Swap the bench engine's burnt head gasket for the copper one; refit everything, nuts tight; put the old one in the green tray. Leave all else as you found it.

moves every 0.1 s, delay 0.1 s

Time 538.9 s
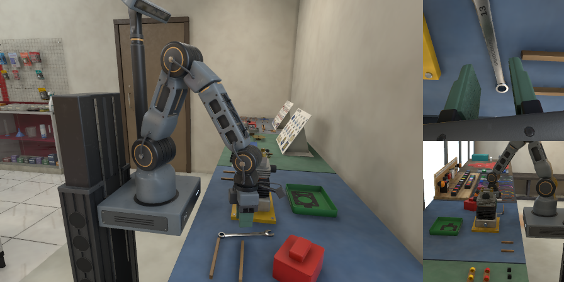C514 R525603405500600500508500400034e478485427

R501499500500500500500
hold
hold
R499512500500500500496
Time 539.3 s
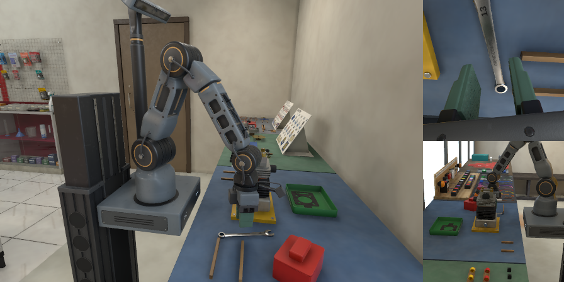C514 R525603405500600500508500400034e478485427

R500524500500499500494
R500525500
R500519500
R499514500
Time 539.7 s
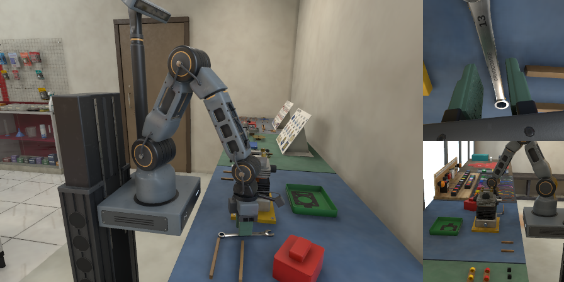C514 R525613405500600500509500400028e485489424

R500510500
R500505500
R500502500
R500501500500500500472
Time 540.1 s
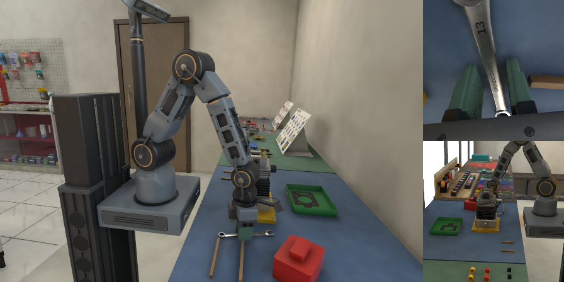C514 R525614405500600500509500400028e488490423

hold
hold
hold
hold
hold
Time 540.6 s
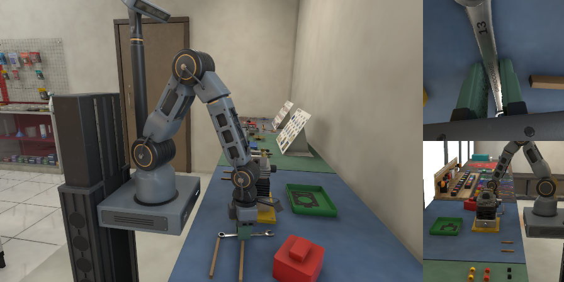C514 R525614405500600500509500400013e487490423

hold
hold
R500495499
R502487498500498500500
R510472491500485500500
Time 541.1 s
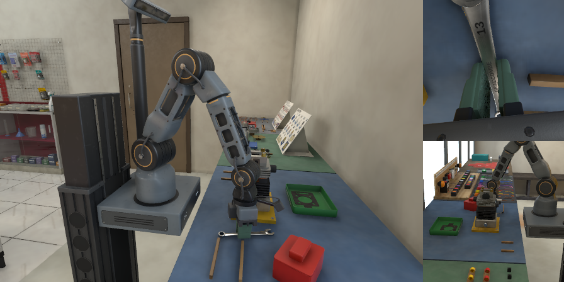C514 R525612404500600500510500400013e486489424

R519460484500472500500
R524455481500466500500
R524455483500465500500
R523456489500464500500
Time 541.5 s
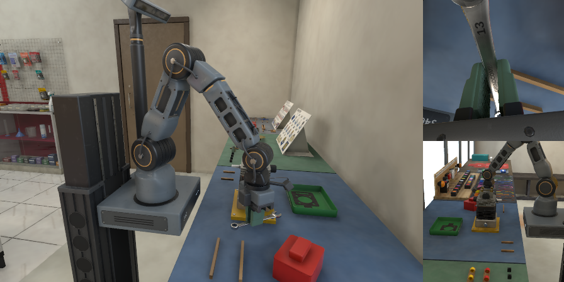C514 R535592397500600500558500419013e479486426

R523457496500464500500
R523458504499464500500
R522459511499464500500
R521460519500465500500
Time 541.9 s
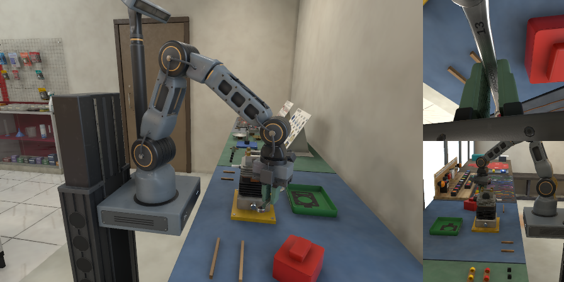C514 R545574399500600500592499460013e477484429

R521461525500465501500
R520463529500464501500
R519467531501464500500
R517475529501465500500
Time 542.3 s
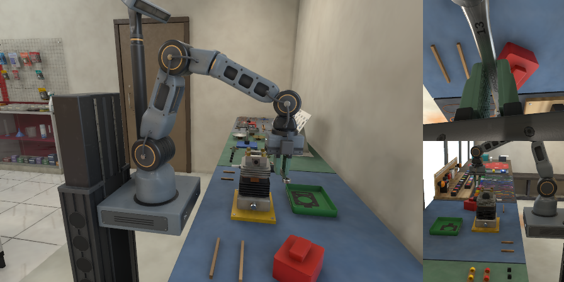C514 R553560410500600500600500506013e475483434

R515486525500467500500
R509503515500479500500
R503515505
R500513500
